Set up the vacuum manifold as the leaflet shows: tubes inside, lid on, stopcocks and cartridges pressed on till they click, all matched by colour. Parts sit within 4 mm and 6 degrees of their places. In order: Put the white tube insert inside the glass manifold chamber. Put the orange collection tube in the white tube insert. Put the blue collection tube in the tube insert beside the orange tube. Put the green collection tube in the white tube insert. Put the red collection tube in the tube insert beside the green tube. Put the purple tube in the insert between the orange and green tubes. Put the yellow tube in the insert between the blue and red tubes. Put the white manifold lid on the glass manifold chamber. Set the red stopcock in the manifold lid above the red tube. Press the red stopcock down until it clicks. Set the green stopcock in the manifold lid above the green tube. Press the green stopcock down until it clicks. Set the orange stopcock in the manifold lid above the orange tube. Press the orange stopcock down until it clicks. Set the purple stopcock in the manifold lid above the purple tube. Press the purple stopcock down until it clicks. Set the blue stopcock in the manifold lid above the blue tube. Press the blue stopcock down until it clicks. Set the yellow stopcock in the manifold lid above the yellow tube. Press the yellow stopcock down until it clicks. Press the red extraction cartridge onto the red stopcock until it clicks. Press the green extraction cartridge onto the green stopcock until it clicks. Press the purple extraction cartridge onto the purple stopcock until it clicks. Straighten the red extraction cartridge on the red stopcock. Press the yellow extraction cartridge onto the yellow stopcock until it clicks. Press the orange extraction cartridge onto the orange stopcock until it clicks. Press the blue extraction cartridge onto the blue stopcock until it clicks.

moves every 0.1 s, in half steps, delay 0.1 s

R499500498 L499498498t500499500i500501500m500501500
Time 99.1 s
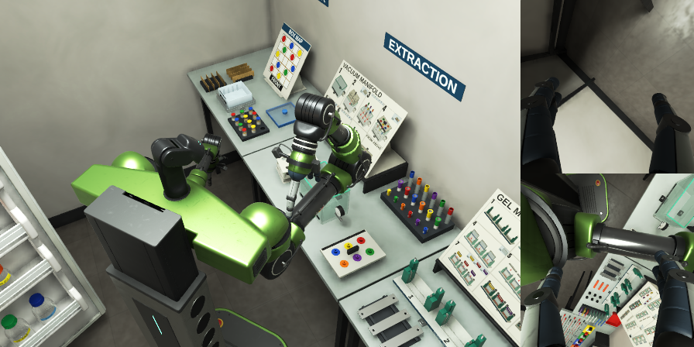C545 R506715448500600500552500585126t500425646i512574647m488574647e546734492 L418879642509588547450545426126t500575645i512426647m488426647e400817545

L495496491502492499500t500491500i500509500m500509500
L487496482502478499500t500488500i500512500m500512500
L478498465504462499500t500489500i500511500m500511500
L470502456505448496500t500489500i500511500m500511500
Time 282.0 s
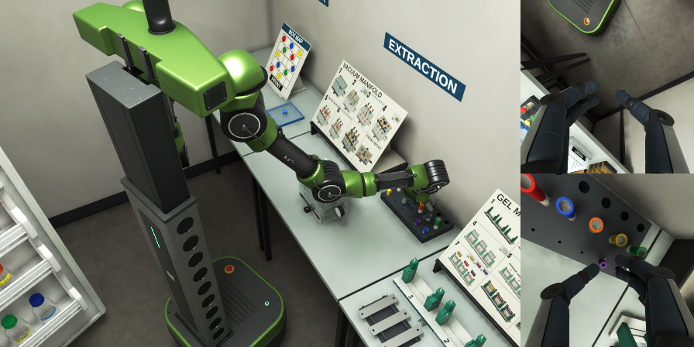C545 R615811503529596501582476448022t500480645i512519646m488519647e528746486 L375798632513599496405514530022t500520646i512481646m488482646e399763547

R496496501
hold
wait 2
R498518501
R498538501
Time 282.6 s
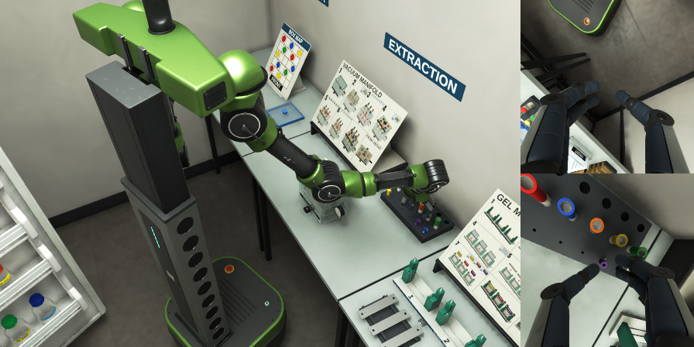C545 R615811503529596501582476448022t500480645i512519646m488519647e528746486 L375798632513599496405514530022t500520646i512481646m488482646e399763547

R498550501
R500546500
R497530499
hold
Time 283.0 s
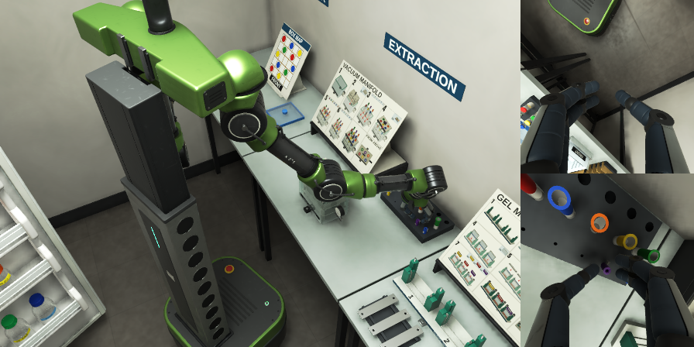C545 R615819503528596501582476448022t500480645i512519646m488519647e529745486 L375798632513599496405514530022t500520646i512481646m488482646e399763547

hold
hold
hold
Rt500503501m500498501
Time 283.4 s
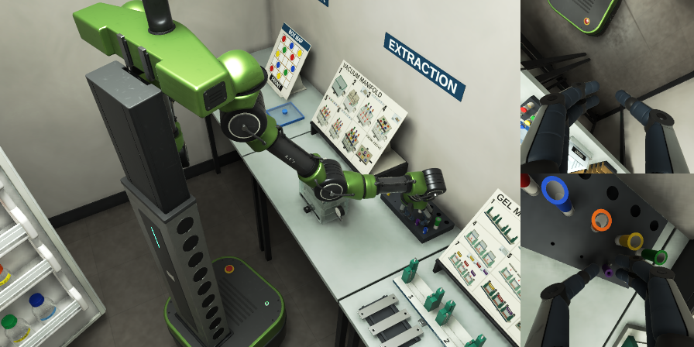C545 R615820503529596501582476448021t500481646i512519646m488519647e529745486 L375798632513599496405514530022t500520646i512481646m488482646e399763547

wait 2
Rt500504499m500498500
Rt500505499m500497500
hold
Rm500497500
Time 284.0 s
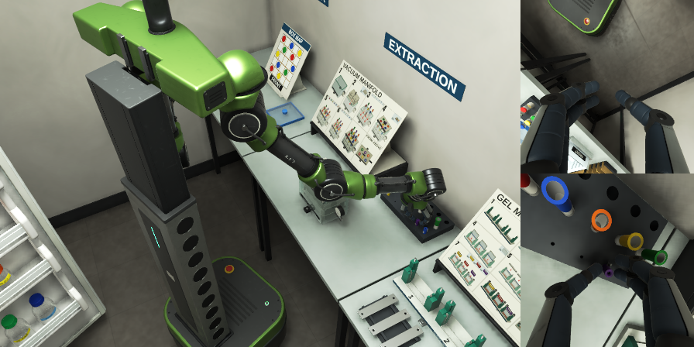C545 R615820503529596501582476448015t500486646i512519646m488516648e529745486 L375798632513599496405514530022t500520646i512481646m488482646e399763547

Rm500497500
Rm500496499
Rm500496499
Rm500496499
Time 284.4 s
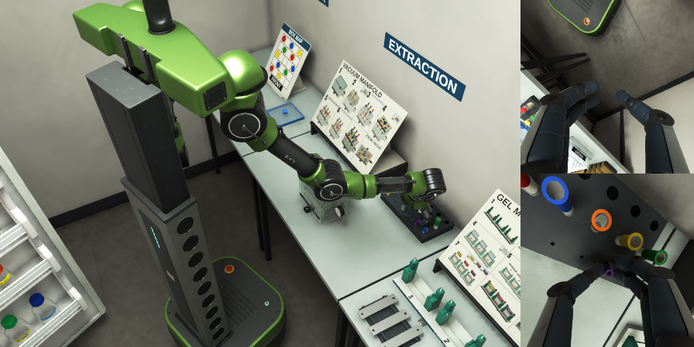C545 R615820503529596501582476448012t500488645i512519646m488513648e529745486 L375798632513599496405514530022t500520646i512481646m488482646e399763547

hold
Rm500496499
R498494501
R494476502500504500500t500501500
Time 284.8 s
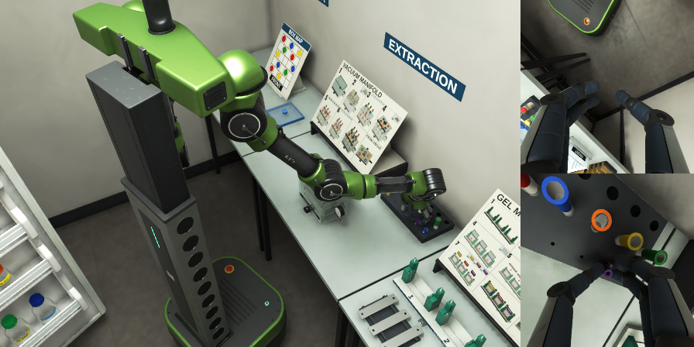C545 R615820503529596501582476448011t500487646i512519646m488511647e529745486 L375798632513599496405514530022t500520646i512481646m488482646e399763547

R488454507500510500500t500502500
R466440517500522500500m500496499
R447436529500534500500
R428438536502540499500
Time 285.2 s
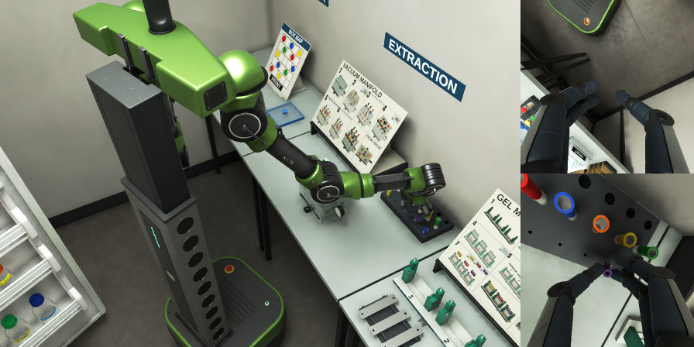C545 R612812505529596499577476441011t500487646i512519646m488510647e522750487 L375798632513599496405514530022t500520646i512481646m488482646e399763547

R423440540502544499500
R419444541503544501500
R420448543503544501500
R422450542503544501500
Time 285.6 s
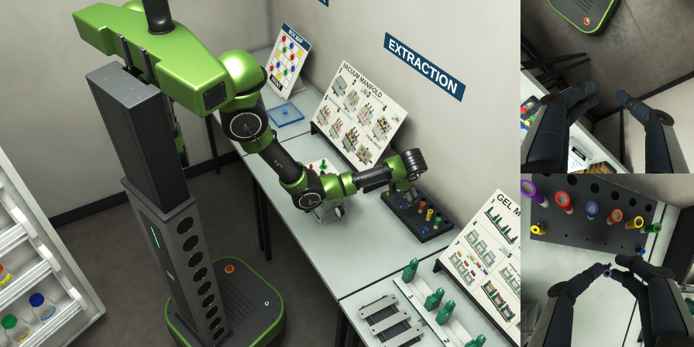C545 R598802512527596492559477423011t500487646i512519646m488510647e507757488 L375798632513599496405514530022t500520646i512481646m488482646e399763547

R422450542503544501500
R419452541501544502500
R419452541501546502500
R419454541502546499500
